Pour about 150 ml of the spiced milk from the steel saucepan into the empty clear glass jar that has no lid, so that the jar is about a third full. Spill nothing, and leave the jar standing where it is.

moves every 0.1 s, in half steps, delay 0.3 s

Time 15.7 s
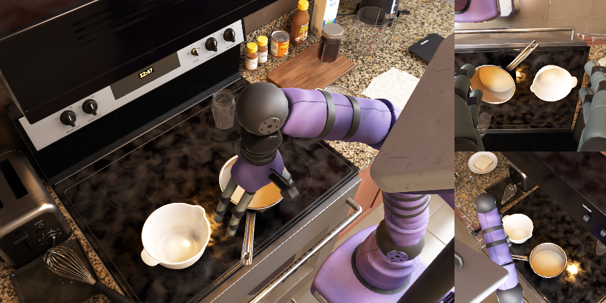C551 R509671358500600500422500438126t518426647i518574647m482574647r482426647e579650375

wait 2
R500502500504504502500
R503504501513508506500
R506506501521514511500
R506506506525518517500
R509502514531520523500
R511496521538524530500
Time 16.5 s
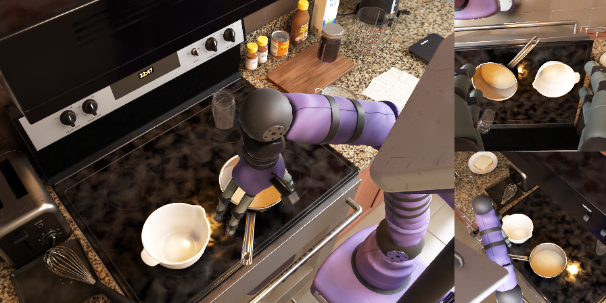C551 R509672359496600509418502443126t518426647i518574647m482574647r482426647e582649373

R514488529539524539500
R518478536539522544500e587494488
R521466544539518551500e589498503
R521458553537514559500e602504516
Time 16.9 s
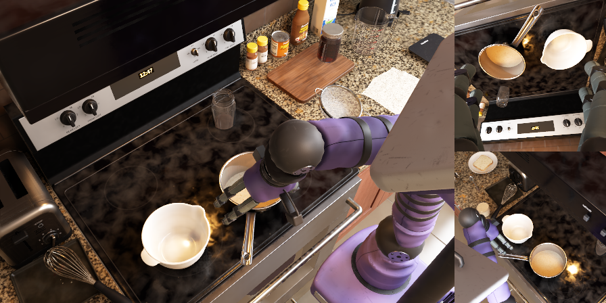C551 R511671364478590537410495458126t518426647i518574647m482574647r482426647e596647368

R527452554534508561500e604512529
R523452552528500560500e599516541
R521458544523490559500e595522556
R520468539518484555500e586528569
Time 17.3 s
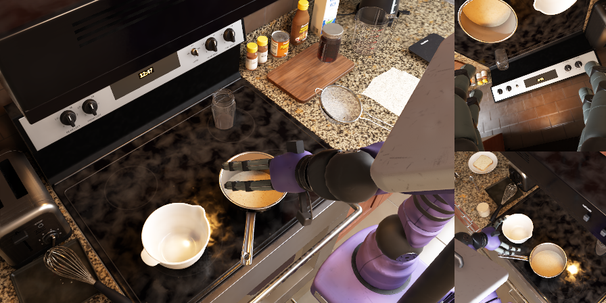C551 R515662375451561562413468462126t518426647i518574647m482574647r482426647e617648371

R514480529513476551500e573534579
R508496516509470544500e562540586
R506510506504466536500e548542588
R502524496501464528500e534542587
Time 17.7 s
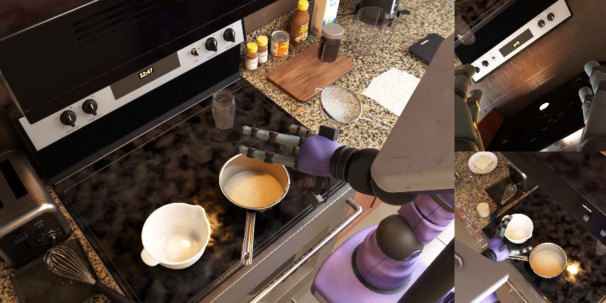C551 R518654384424526560438442447126t518426647i518574647m482574647r482426647e636654386

R500536486499464522500e522542583
R501542478498464515500e512542575
R500542474496468509500e506538565
R500540474494472506500e501532554
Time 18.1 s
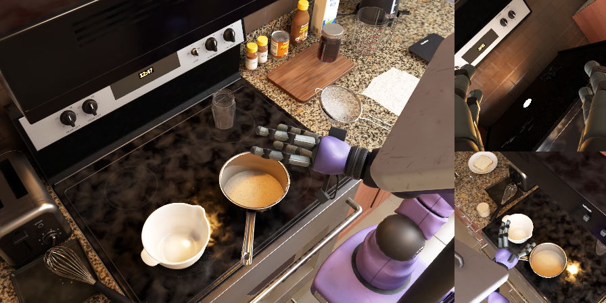C551 R518658383407505538469431434126t518426647i518574647m482574647r482426647e645663405

R502532477496478505500e499524543
R502522485499484503500
R502512492500492500500
hold
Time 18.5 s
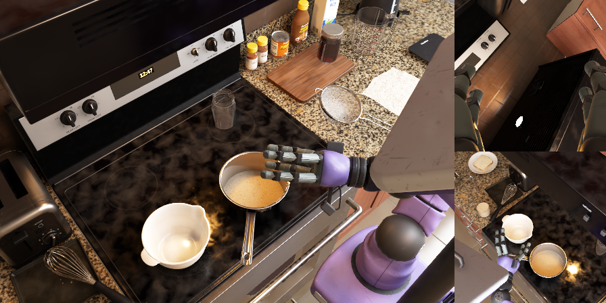C551 R518666377401500517488428432126t518426647i518574647m482574647r482426647e645670417

hold
hold
Rt500501499i500499499m500499499r500501499
Rt500509503m500488503
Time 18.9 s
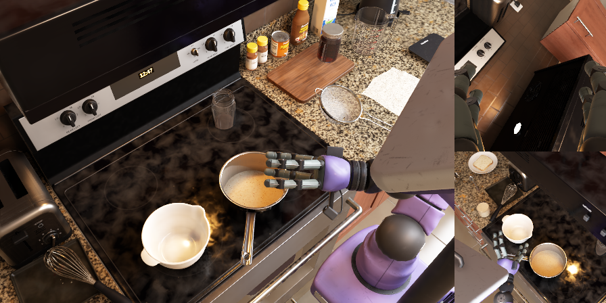C551 R518668375401500513491428431126t518426647i518574647m482574647r482426647e645671419

Rt500529507i500499499m500482505r500502499
Rt500529506i500496500m500482504r500504500
Rt500529504i500495500m500481503r500506500
Rt500527501i500494501m500481502r500506501
Rt500523499i500494501m500481501r500507501
Rt500516498m500481500r500507501
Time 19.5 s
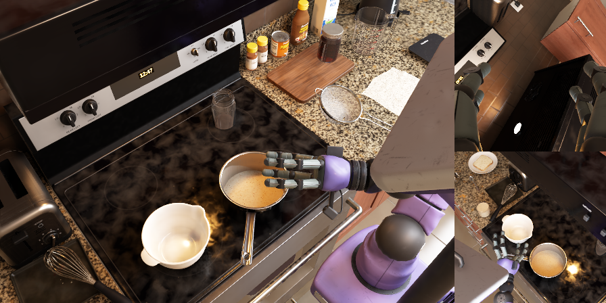C551 R518668375401500513491428431101t518453653i518570646m482556651r482430646e645671419

Rt500509497i500496500m500482499r500506500
Rt500507497m500483498
Rt500509495m500487497
Rm500490497
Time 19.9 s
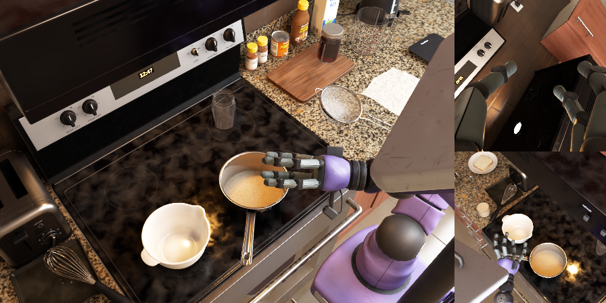C551 R518668375401500513491428431069t518479652i518564647m482534652r482438647e645671419

Rm500493497
R500504500m500495497
R500512500m500497498e498514501
R500522500e498526501
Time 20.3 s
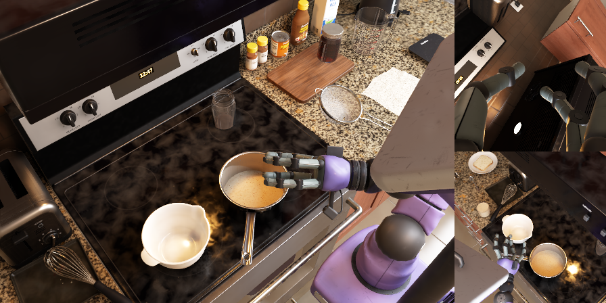C551 R518668375401500513491428431057t518488647i518562647m482519649r482441647e645671419

R500528500e498532501
R499536498e500536500
R500544500e500542500
R500552500e501544502
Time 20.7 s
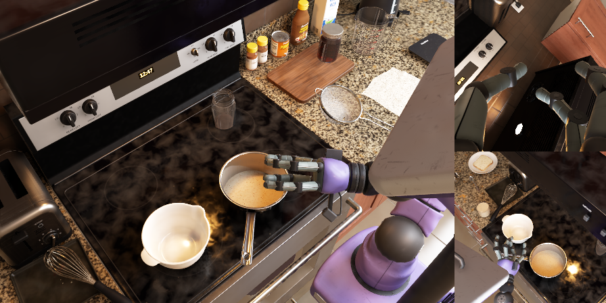C551 R518672375401500513491428431057t518489647i518562647m482515647r482441647e645676419

R500552500e500542500
R500544500e500542500
R500538500e500542500
R500542500e500542500
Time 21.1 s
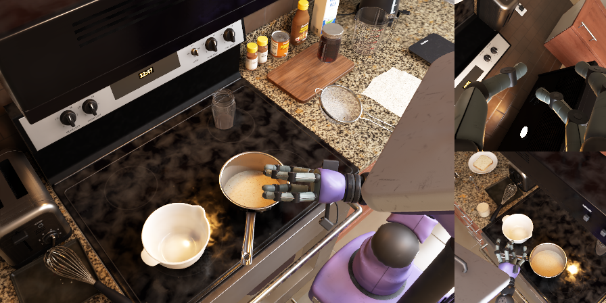C551 R518682375401500513491428431057t518489647i518562647m482515647r482441647e645685419

R500540500e500542500
R500538500e500542500
R500540500e500542500
R500544500e500542500
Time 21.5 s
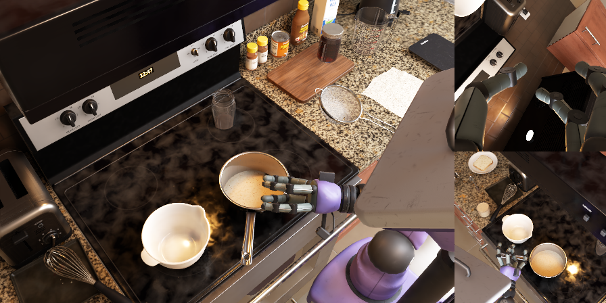C551 R518692375401500513491428431057t518489647i518562647m482515647r482441647e645695419

R500542500e502542499
R500540500e502542499
R502542499e500542500
R502540499e500542500
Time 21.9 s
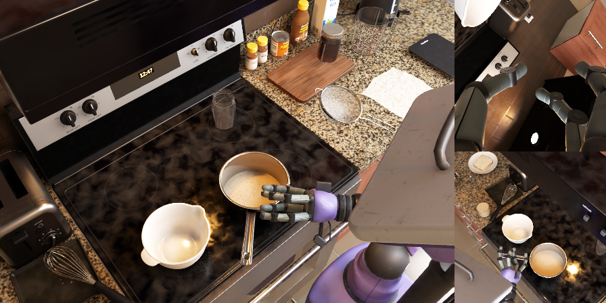C551 R518703375401500513491428431057t518489647i518562647m482515647r482441647e645704419

R500540500e500542500
R500540500e500542500
R500540500e500542500
R500542500e500542500
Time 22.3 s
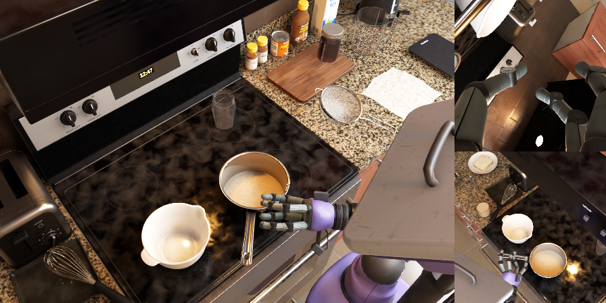C551 R518711375401500513491428431057t518489647i518562647m482515647r482441647e645713419

R500540500e500542500
R500542500e500542500
R500540500e500542500
R500542500e500542500
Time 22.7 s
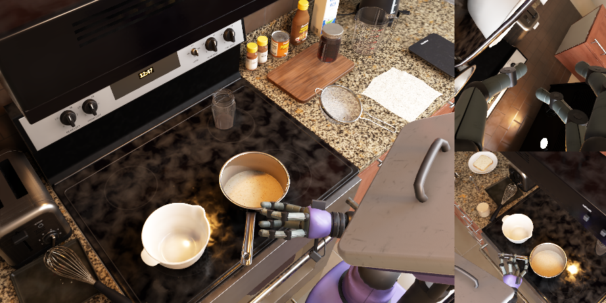C551 R518720375401500513491428431057t518489647i518562647m482515647r482441647e645723419

R500542500e500542500
R500538500e500542500
R500530500e500542500
R500520500e500532500
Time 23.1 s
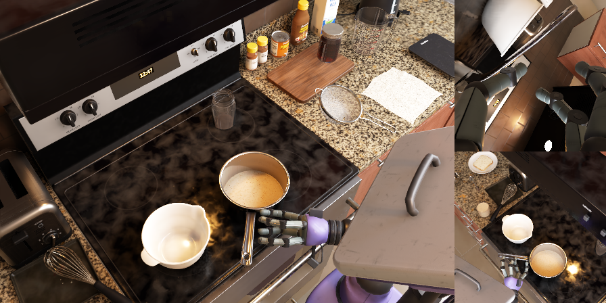C551 R518729375401500513491428431057t518489647i518562647m482515647r482441647e645732419

R500512500e500516500
hold
hold
R494502499
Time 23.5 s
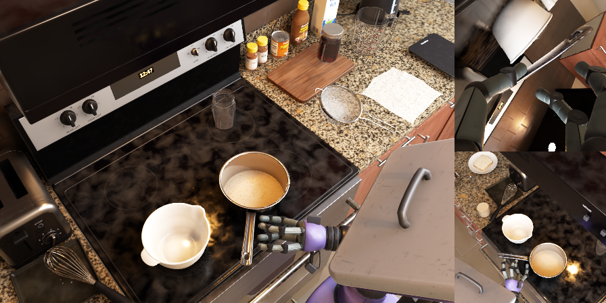C551 R518735375401500513491428431057t518489647i518562647m482515647r482441647e645739419

R488502500
R479500501
R472500501
R466500502
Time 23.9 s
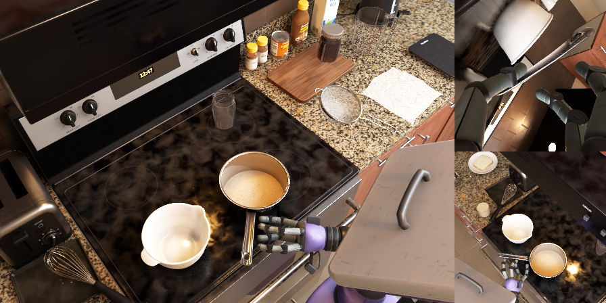C551 R517736375401500513491428431057t518489647i518562647m482515647r482441647e644738419

R469500503
R478502502
R487500501
R494500502
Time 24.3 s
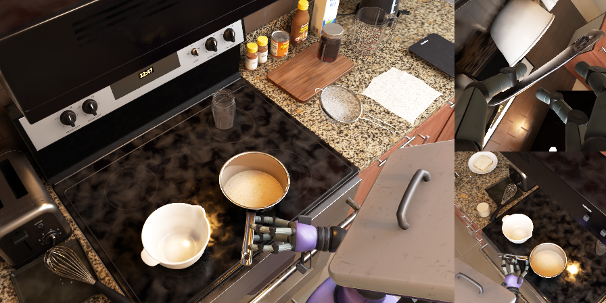C551 R511735376401500513491428431057t518489647i518562647m482515647r482441647e640734417

R498500501
hold
hold
Rt500520489i500486501m500484493r500515501
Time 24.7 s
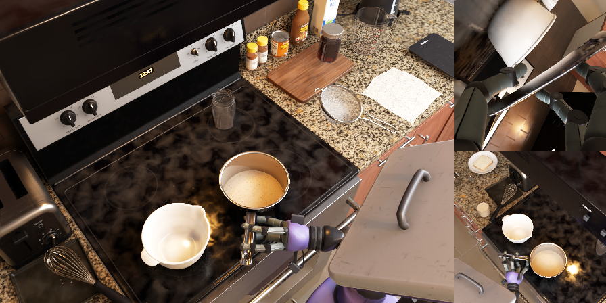C551 R508736376401500513491428431057t518489647i518562647m482515647r482441647e638733416

Rt500525484i500482502r500518501
Rt500522486i500483502m500484493r500518501
Rt500510492i500487500m500488493r500513499
Rt500506496i500492499m500492494
Rt500505497i500493498m500494494r500507498
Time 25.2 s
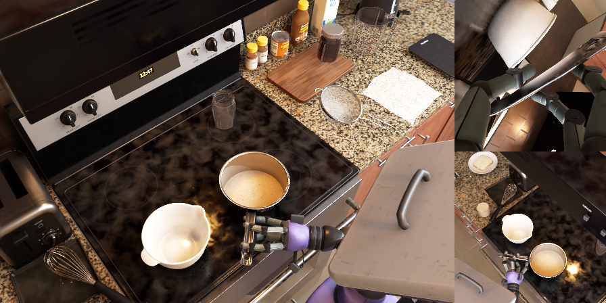C551 R508736376401500513491428431024t518509635i518549648m482502641r482454648e638733416

Rt500506495i500492498m500496495r500510498
Rt499507492i500489498m500495494r500511497
Rt499504495i500485499m500494494r500513498
R500498500500500500500t498501496i500483498m500492492r500515498
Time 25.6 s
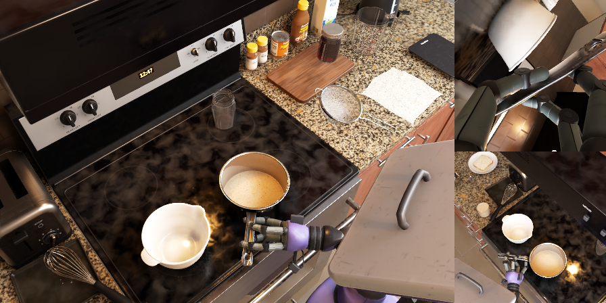C551 R508736376401500513491428432015t519513633i518544647m482494635r482461647e638733416

Rt498499498i500483498m500489490
hold
Rt499506494i500496500m500496498r500502501
Rt500508492i500494500m500494497r500504502
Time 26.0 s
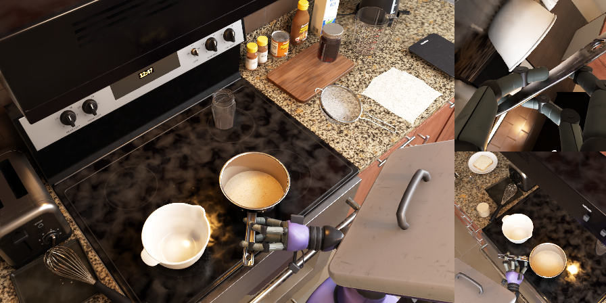C551 R508736376401500513491427432013t519512632i518541647m482494633r482463646e638733416

R500494500t499511490i500492500m500492495r500506501
R500482500t499512488i500488499m500490493r500509500e499482503
R502464499t499514488i500486498m500489492r500512499e498464504
R501452497t499515489i500484498m500488491r500514498e500456500
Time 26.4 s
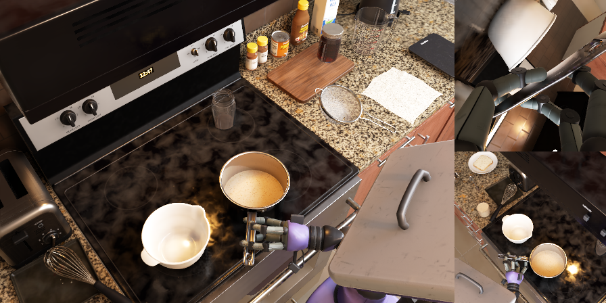C551 R508736376401500514491427432013t519512631i518541647m482493633r482461647e638733416

R501444497e502458496
R502446499i500493499m500500499r500507498e502458496
R502448499513500499500i500488499r500508498e502456496
R502458499515500498500i500484498r500509498e502456496
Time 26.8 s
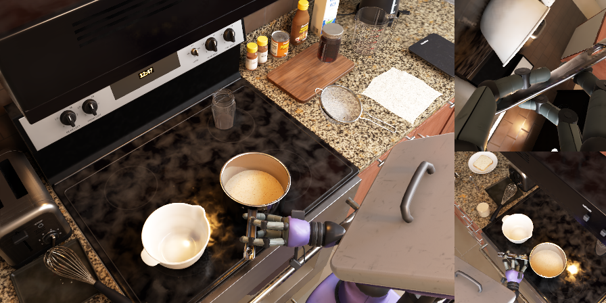C551 R508728376401500513491425434012t520514631i518543647m482490632r482459648e638725417

R501474497515500498500i500482499m500500499r500514498e501464497
R500490500515500498500r500517498e499484498
Rm500498499e501498497
R500496500513500499500
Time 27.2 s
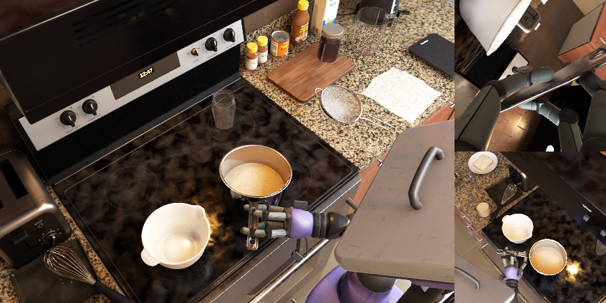C551 R508718376401500513491426434012t520517630i518546647m482491631r482458647e638716417

hold
hold
R500492500
R500486500511500498500
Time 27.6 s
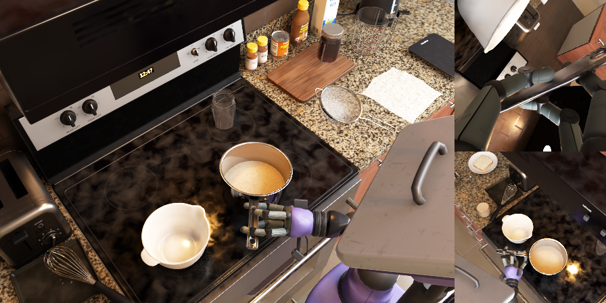C551 R508718376401500513491427432012t520518630i518546647m482492631r482459647e638716417

R502478499509500499500
R500472500506500498500
R493466511504502500500
R485464526503502501500
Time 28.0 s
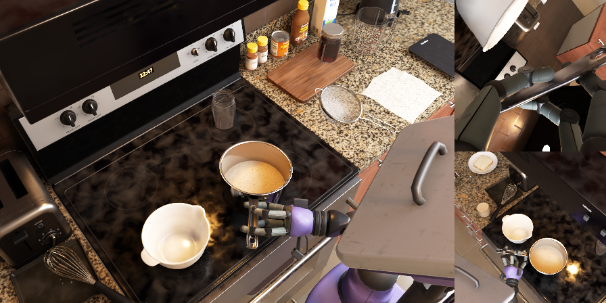C551 R508717377401500513491427433012t520518630i518546647m482492631r482459647e638716417

R477466538498502501500
R473466548497502502500
R469466552497504502500
R466466559496504500500e484498508
